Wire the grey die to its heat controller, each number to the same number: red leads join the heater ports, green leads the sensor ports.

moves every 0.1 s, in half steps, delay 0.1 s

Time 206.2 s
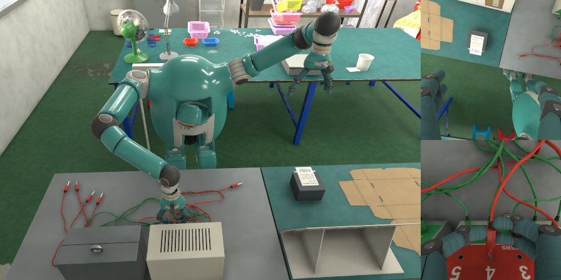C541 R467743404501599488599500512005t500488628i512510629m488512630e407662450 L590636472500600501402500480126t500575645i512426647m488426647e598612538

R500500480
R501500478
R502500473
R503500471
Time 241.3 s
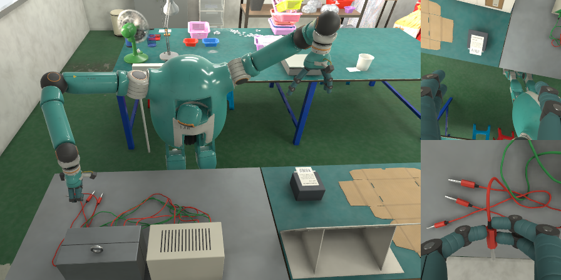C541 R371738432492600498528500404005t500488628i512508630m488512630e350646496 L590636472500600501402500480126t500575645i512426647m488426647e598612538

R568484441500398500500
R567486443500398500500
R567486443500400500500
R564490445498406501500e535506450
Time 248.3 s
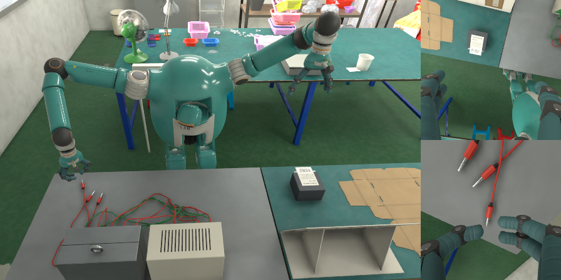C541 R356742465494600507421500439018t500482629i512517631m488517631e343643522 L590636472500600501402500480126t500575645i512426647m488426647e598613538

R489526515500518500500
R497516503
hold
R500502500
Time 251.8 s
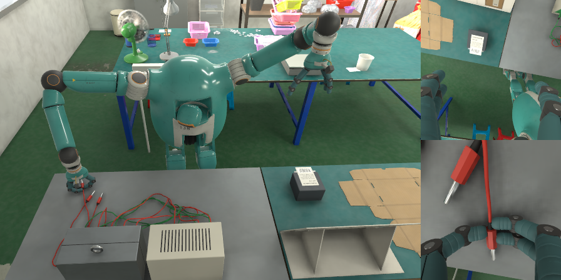C541 R355767467496600508408500461006t500488628i512508629m488513630e346648505 L590636472500600501402500480126t500575645i512426647m488426647e598613538

R500466500t500523483
R500454500m500479487
R500460500
R500476500
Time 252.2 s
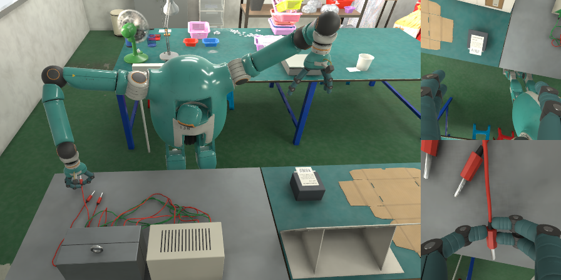C541 R355760467496600508408500461005t500488628i512508630m488513630e345646510 L590636472500600501402500480126t500575645i512426647m488426647e598613538

R500490500
hold
hold
hold
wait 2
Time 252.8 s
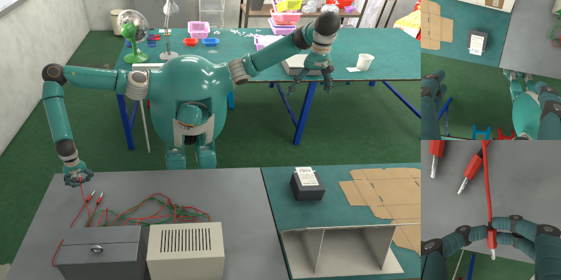C541 R355757467496600508408500461005t500488628i512508630m488513630e344645512 L590636472500600501402500480126t500575645i512426647m488426647e598613538

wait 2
R500478500
R502456499500498500500
R509446496500492500500
R523450488500482500500
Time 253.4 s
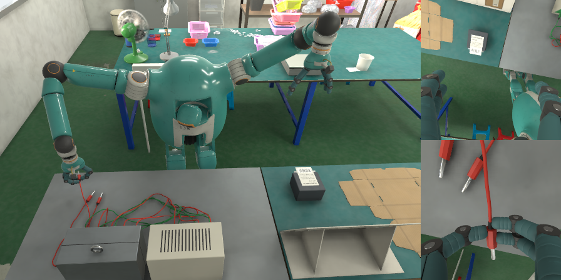C541 R356751467496600508408500460005t500488628i512508630m488513630e344644515 L590636472500600501402500480126t500575645i512426647m488426647e598613538

R553464471500458500500
R583480456503434501500
R605486445503418501500
R613486439500410500500
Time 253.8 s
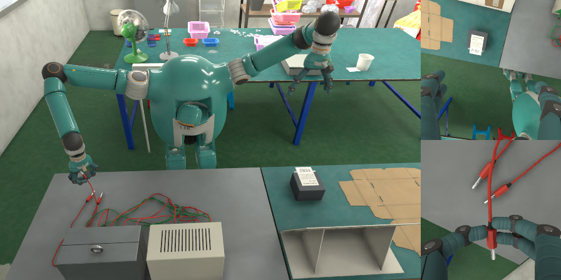C541 R366744461494600507424500435005t500488628i512508630m488513630e345644512 L590636472500600501402500480126t500575645i512426647m488426647e598613538

R616486440500410500500e535506407
R616486440500410500500e543500401
R613484439498410501500e553496406
R614490441500408500500
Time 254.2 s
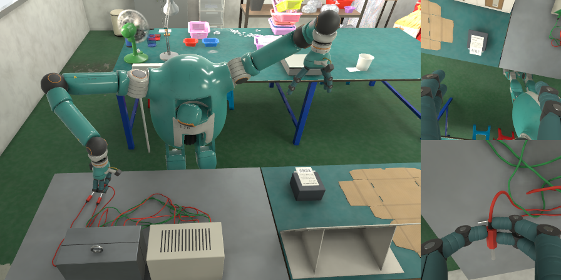C541 R391741447491600502482500402005t500488628i512508630m488513630e352645492 L590636472500600500402500480126t500575645i512426647m488426647e598612538

R615482438497408499500
R616484440500408500500
R614486441500410500500
R613486439498410501500e579502434
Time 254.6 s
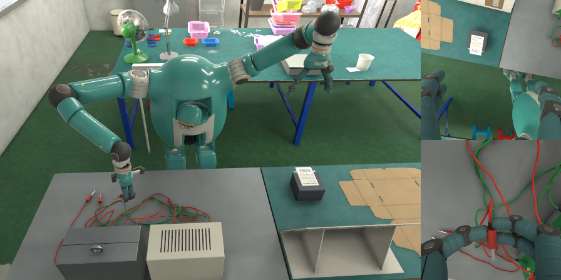C541 R419738432492600495557501418005t500488628i512508630m488513630e366646473 L590636472500600501402501480126t500575645i512426647m488426647e598612538

R613484439497408499500e582500442
R611484440499410498500
R603490446500416500500
R589500449498426501500
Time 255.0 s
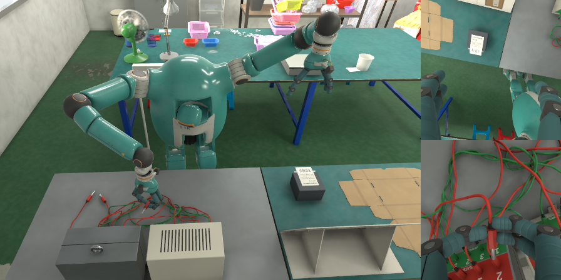C541 R441735420497600491593500464005t500488628i512508630m488513630e384647460 L590636472500600501402501480126t500575645i512426647m488426647e598612538

R559524460497452499500
R531544470499474498500
R511540480
R502528488
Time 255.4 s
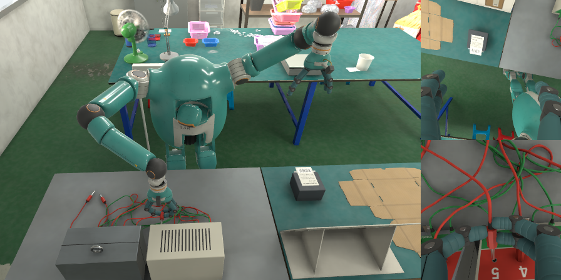C541 R455741410501600491600500504005t500488628i512508630m488513630e396654453 L590636472500600501402501480126t500575645i512426647m488426647e598612538

hold
R498504501498500501500
hold
hold
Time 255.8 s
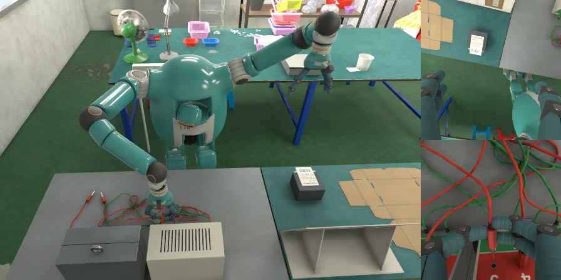C541 R455743409501599490600500504005t500488628i512508630m488513630e397656453 L590636472500600501402500480126t500575645i512426647m488426647e598612538

hold
hold
R500500494
R501500487503500501500
R502500480e517500495
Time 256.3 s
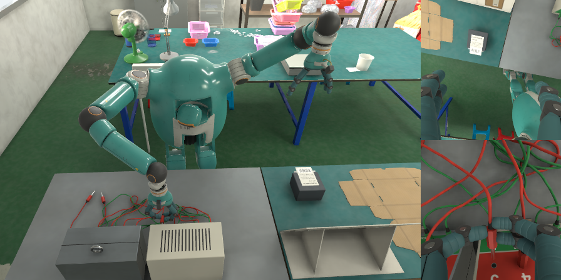C541 R455743409501599490600500504005t500488628i512508630m488513630e397656453 L590636472500600501402500480126t500575645i512426647m488426647e598612538

R503500477502500499500
R501498478
R500500480
R500500480
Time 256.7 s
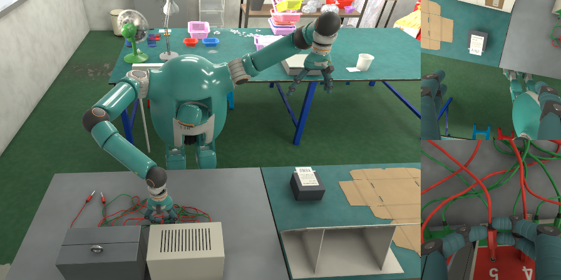C541 R455743404500600492600500504005t500488628i512508630m488513630e401657452 L590636472500600501402500480126t500575645i512426647m488426647e598612538

R502500480
R502500475
R504500468
R506502467
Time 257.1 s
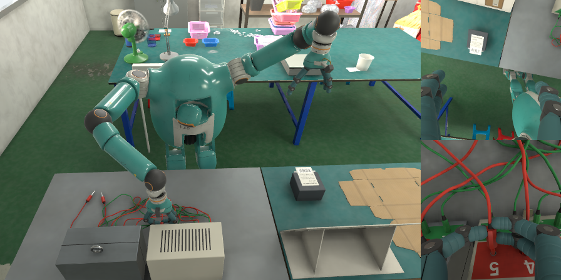C541 R455743401501600491600500504005t500488628i512508630m488513630e402659451 L590636473500600500402500480126t500575645i512426647m488426647e598612538

R504500464
R503500462
R505500470
hold
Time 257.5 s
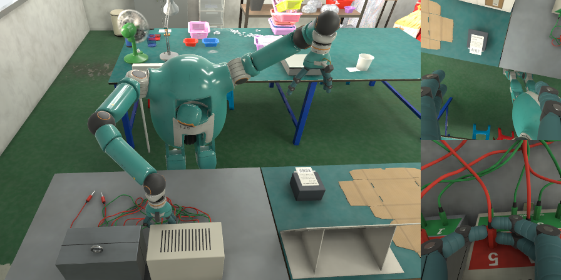C541 R455743397501600492600499505005t500488628i512508630m488512630e405660450 L590636473500600500402500480126t500575645i512426647m488426647e598612538

R502498475
R503500481
R502500490
R503500497
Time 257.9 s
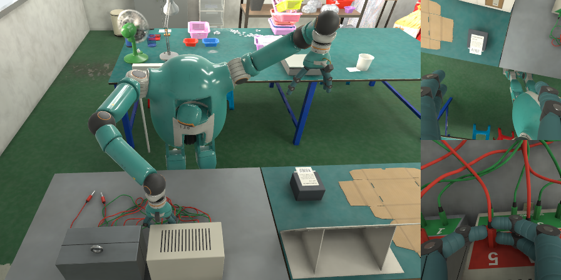C541 R455743397501600492600499505005t500488628i512508630m488512630e405660450 L590636473500600500402500480126t500575645i512426647m488426647e598612538

R503502503
R502502504
hold
R503502503
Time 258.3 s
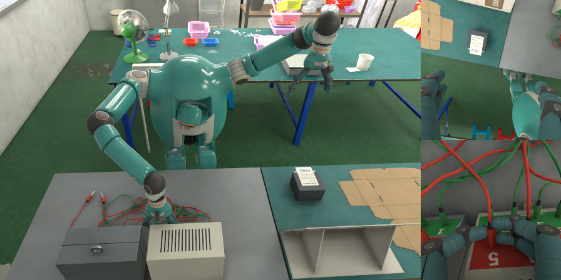C541 R455743397501600491600499504005t500488628i512508630m488512630e404660451 L590636472500600501402500480126t500575645i512426647m488426647e598612538

hold
Rt500523482i500479486m500479486
Rt500517488i500486491m500484490
R503500501t500505497i500499498m500495497
R503498501t500495501i500508500m500504500
R503494501t500494501i500510500m500505500
R503478501t500494501i500510501m500505500e503482501
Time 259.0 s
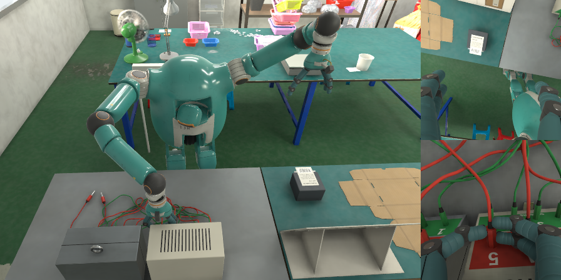C541 R455743397501600491600500504008t500486629i512510630m488513631e404660451 L590636472500600501402500480126t500575645i512426647m488426647e598612538

R502462506i500505501m500505501e497472503
R498450520t500499500i500501500m500502500e482464508
R492450538501504502500i500499500e471462512
R480464539500520500500m500499500e465466515
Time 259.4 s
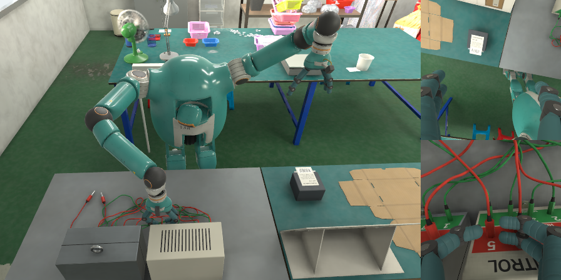C541 R456736399501600491600500504020t500481630i512518631m488518631e402655451 L590636472500600501402500480126t500575645i512426647m488426647e598612538

R465486534500540500500
R440506538502566499500
R421510544502586499500
R411512546502598499500e435484532
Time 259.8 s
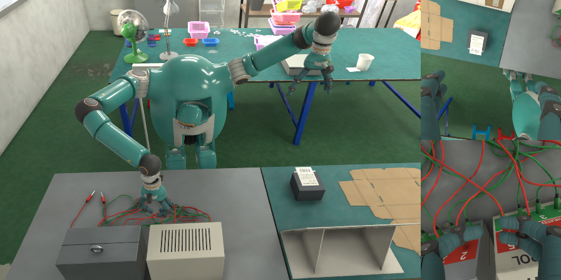C541 R448731408498600491597500474019t500481629i512518630m488517631e393649455 L590636472500600501402500480126t500575645i512426647m488426647e598612538

R410514549502602499500e439484535
R410514549500602500500e437488540
R409514547500602500500e437496542
R409516547502602499500e441496545
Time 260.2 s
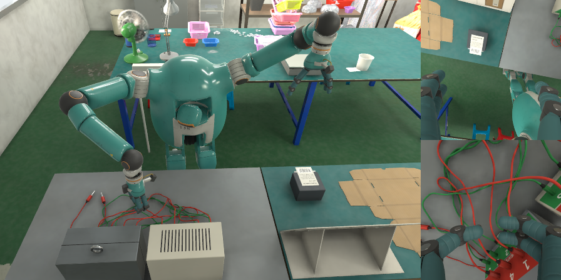C541 R428734419493600495553499415019t500481629i512517630m488517631e378646463 L590636472500600501402500480126t500575645i512426647m488426647e598612538

R408516550502602499500e442496548
R410512549502602499500
R408514550502602499500
R409512547500600500500
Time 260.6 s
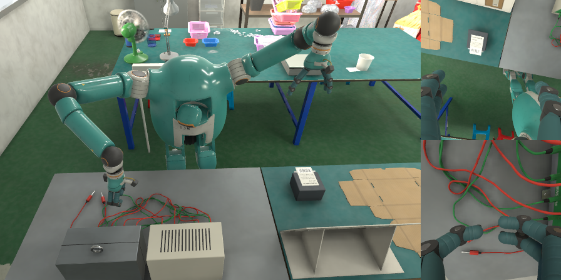C541 R408737430492600502479500402019t500481629i512517630m488517631e365645474 L590636472500600501402500480126t500575645i512426647m488426647e598613538

R407514548503602501500
R409514547502602499500
R407514548500602500500
R408514550500600500500
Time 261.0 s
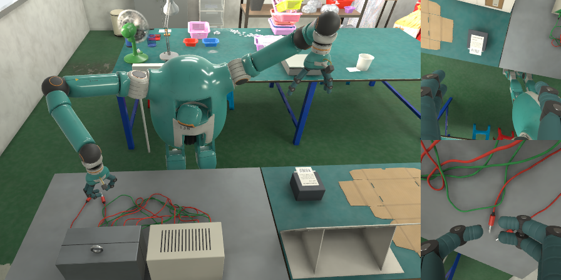C541 R391739439495600507423500436019t500481629i512517630m488517631e353646489 L590636472500600501402500480126t500575645i512426647m488426647e598613538

R414516547500596500500
R429520539502580499500
R448526526502558499500
R471526514501532502500
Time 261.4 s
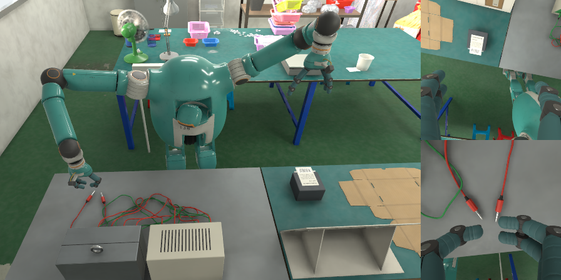C541 R370743451501600509401500511019t500481629i512517630m488517631e347645504 L590636472500600501402500480126t500575645i512426647m488426647e598613538

R489522505
R498512501
R500506500500500500500
hold
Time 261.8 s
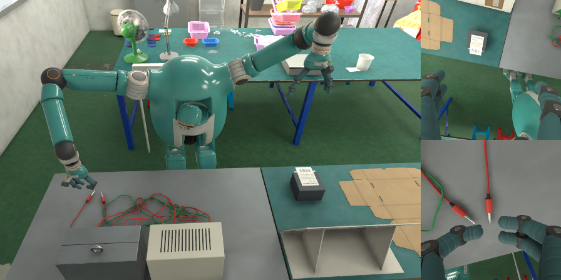C541 R366748453502600509403500525019t500481629i512517630m488517631e346646505 L590636472500600501402500480126t500575645i512426647m488426647e598613538

hold
R501508497
R501518493
R499540487500502500500
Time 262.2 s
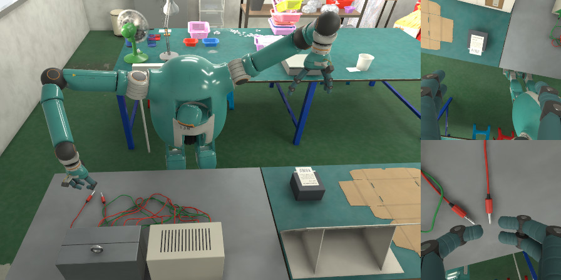C541 R367748453502600509403500525019t500481629i512517630m488517631e346646504 L590636472500600501402500480126t500575645i512426647m488426647e598613538

R497558482500504500500e518514451
R497560484500504500500
R500550485
R498544496
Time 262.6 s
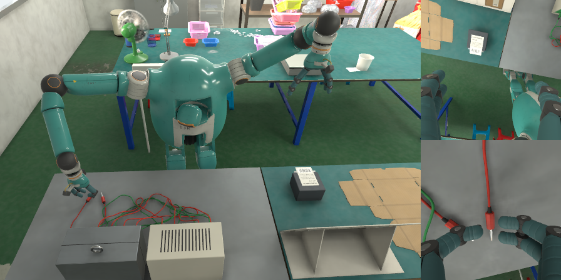C541 R366759449503600509404500527019t500481629i512517630m488517631e349649495 L590636472500600500402500480126t500575645i512426647m488426647e598612538

R499532498
R500520500
R500510500
R502504499
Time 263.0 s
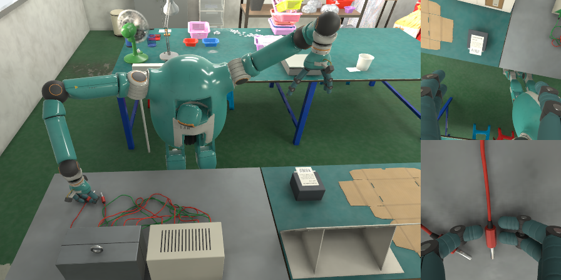C541 R366767449502600509404500527019t500481629i512517630m488517631e351652490 L590636472500600501402500480126t500575645i512426647m488426647e598612538

hold
hold
Rt500504500i500496501m500495500
hold
Rt500504500m500495500
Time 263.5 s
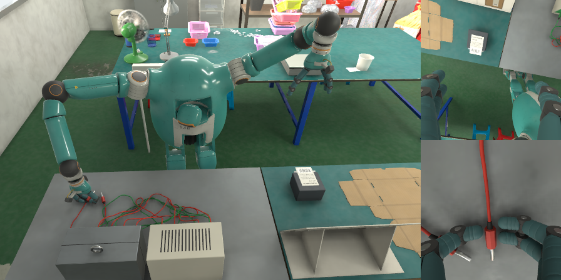C541 R366767449502600509404500528017t500482629i512517629m488516631e351652490 L590636472500600501402500480126t500575645i512426647m488426647e598612538

Rt500500501i500496502
Rt500498500i500496501m500500499
Ri500496501
Ri500496501
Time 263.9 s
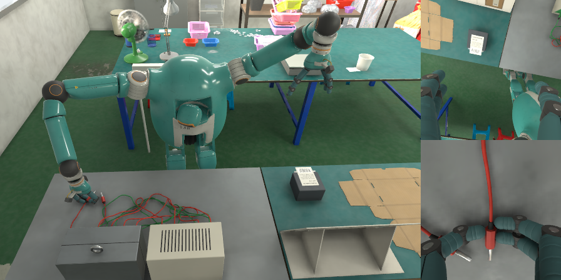C541 R366767449502600509404500528011t500484629i512512630m488513631e351652490 L590636472500600501402500480126t500575645i512426647m488426647e598612538

Ri500496501
hold
Ri500496501
Rt500510495i500495497m500493497
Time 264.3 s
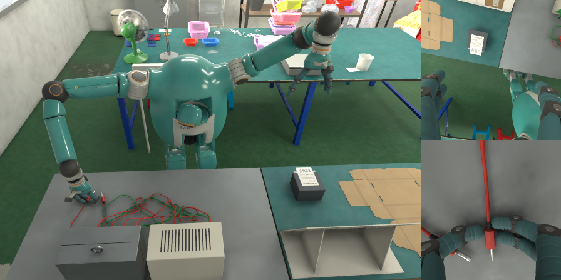C541 R366767449502600509404500528011t500483629i512508630m488514630e351652490 L590636472500600501402500480126t500575645i512426647m488426647e598612538

Rt500520488i500488492m500485492
Rt500526481i500482487m500479487
Rt500524483
R501498502i500481488
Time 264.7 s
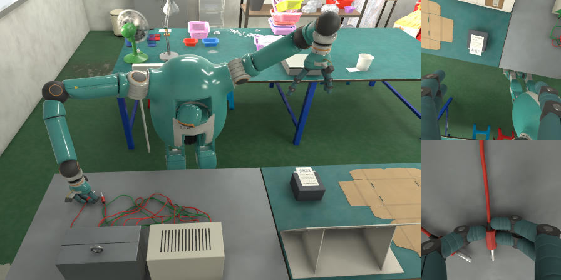C541 R366767449502600509404500528006t500486628i512507629m488512629e351652490 L590636472500600501402500480126t500575645i512426647m488426647e598612538

R501490502
R500474500t500523482i500480487m500479487
R500456500
R500454500
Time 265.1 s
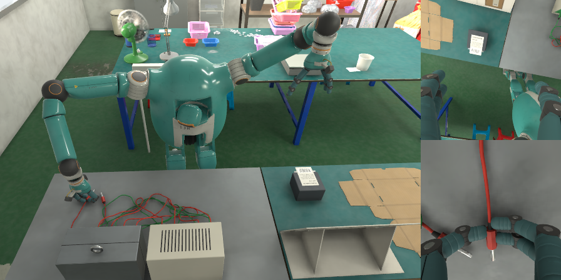C541 R366765449502600509404500527005t500487628i512508629m488512630e351651492 L590636472500600501402500480126t500575645i512426647m488426647e598612538

R500468500
R500484500
hold
hold
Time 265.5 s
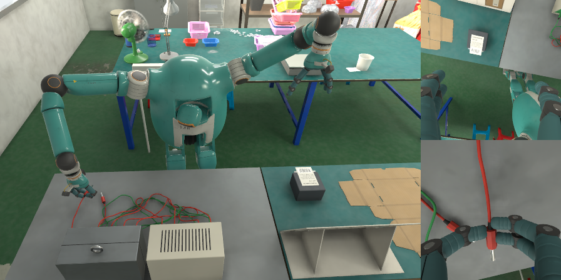C541 R366757449502600509404500527005t500487628i512508629m488512630e349649496 L590636472500600501402500480126t500575645i512426647m488426647e598612538

hold
R500478500
R500454500
R501446497500492500500
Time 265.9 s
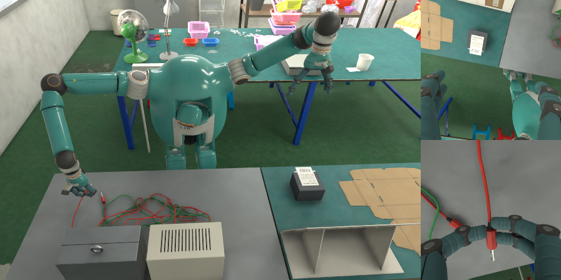C541 R366754449502600509404500527005t500487628i512508629m488512630e349648497 L590636472500600501402500480126t500575645i512426647m488426647e598612538

R504452494500480500500
R509466481500454500500
R514480470500426500500
R519488464500410500500
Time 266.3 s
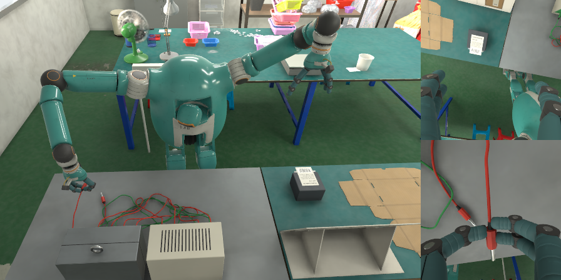C541 R367745447501600509400500510005t500487628i512508629m488512630e348646500 L590636472500600501402500480126t500575645i512426647m488426647e598612538

R521488463498402501500e518498466
R520488461498398501500 Le500502500
R520486461498398501500e517500473
R519490464501398502500e514500472
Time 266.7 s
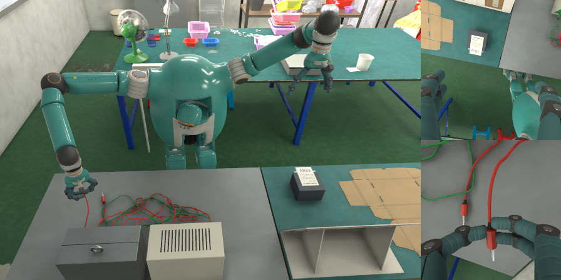C541 R372742437494600507425500434005t500487628i512508629m488512630e351646494 L590637472500600501402500480126t500575645i512426647m488426647e598612538

R521480457498398501500e513494479
R519488464500398500500e513500479
R519488464500398500500e513498479
R519486462500398500500
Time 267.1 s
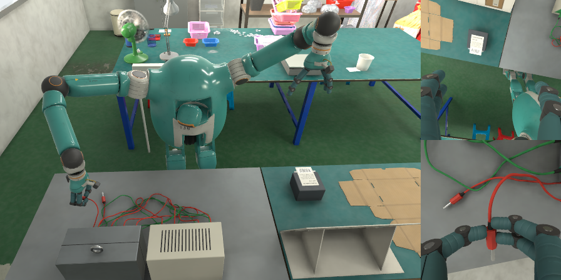C541 R376739429492600501492500400005t500487628i512508629m488512630e354646488 L590636472500600501402500480126t500575645i512426647m488426647e598612538

R520488461500398500500
R520488461498398501500
R520488461498396501500
R519486462500396500500
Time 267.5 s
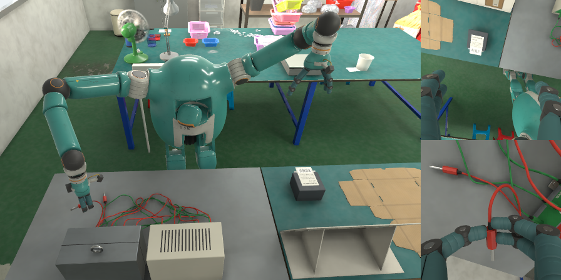C541 R380736420494600495564500423005t500487628i512508629m488512630e356646485 L590636472500600501402500480126t500575645i512426647m488426647e598612538

R518486460500400500500e514502481
R517492463500406500500e517502478
R514502466500418500500e518506475
R509526470500446500500
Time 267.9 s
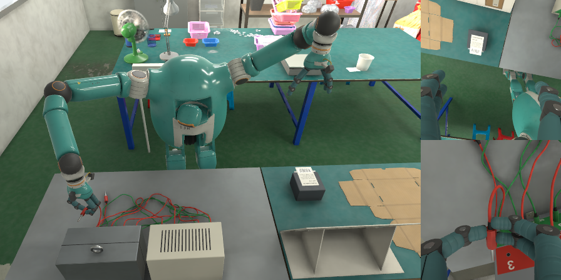C541 R384734411499600493599500484005t500487628i512508629m488512630e359647480 L590636472500600501402500480126t500575645i512426647m488426647e598612538

R507542475498472501500
R504540483
R501528491
R500514496500500500500
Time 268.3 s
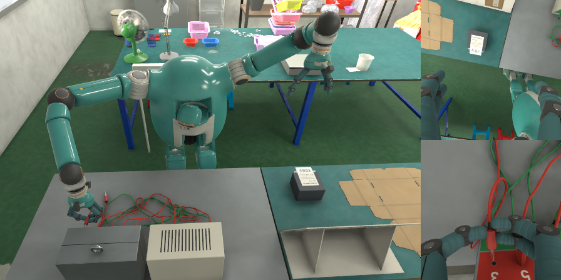C541 R385742407500600492600500503005t500487628i512508629m488512630e363651475 L590636472500600501402500480126t500575645i512426647m488426647e598612538

hold
hold
hold
R500500496
R502500488502498499500
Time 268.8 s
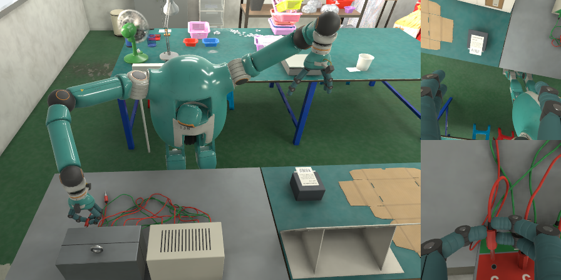C541 R385743406500600492600500503005t500487628i512508629m488512630e363652474 L590636472500600501402500480126t500575645i512426647m488426647e598612538

R501500482503498501500
R501500476
R501498478
R502498480
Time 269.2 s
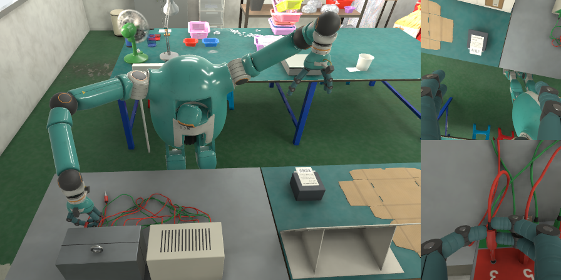C541 R385743402500600494600500504005t500487628i512508629m488512630e366653471 L590636472500600501402500480126t500575645i512426647m488426647e598612538

R501498482
R503500481
R503500477
R505500470
